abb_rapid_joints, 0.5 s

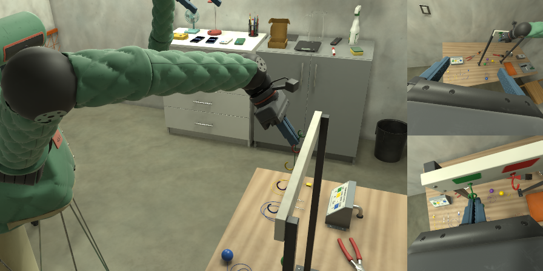R joints -21 134 23 110 -89 64 82, 777 -468 1286, 47 -34 -82, -59 -81 0, 3. L joints 83 30 -29 112 -97 88 18, 698 67 1517, 48 -73 -48, -83 -55 1, 110. Torso joints 682. Camera 359 -1274 1817, 20 84 -50, 97 -25 -4
T_ROB_R: MoveAbsJ [-20.6,133.6,23.0,109.9,-89.1,63.7,81.6], vmax, fine, tool0;
T_ROB_R: g_MoveTo 3.4;
T_ROB_L: MoveAbsJ [83.3,30.3,-29.5,111.6,-96.7,87.6,18.3], vmax, fine, tool0;
T_ROB_L: g_MoveTo 110.0;
Set_torso [681.5];

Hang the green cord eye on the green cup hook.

T_ROB_R: MoveAbsJ [-21.0,133.2,20.7,117.7,-117.2,63.6,101.0], vmax, fine, tool0;
T_ROB_R: g_MoveTo 0.0;
T_ROB_L: MoveAbsJ [83.2,30.3,-29.5,111.7,-96.8,87.5,18.3], vmax, fine, tool0;
Set_torso [682.9];
